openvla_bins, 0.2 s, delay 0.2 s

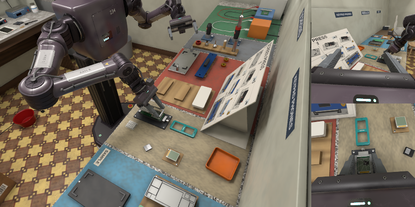R 15 32 854, 61 73 32, -48 66 -58, 44. L 136 -336 915, 6 77 -63, -97 20 15, 110. Base. Camera 712, -6 -68 -73

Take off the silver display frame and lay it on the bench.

132 146 112 128 128 128 79 128 128 128 128 128 128 255 128 128 128
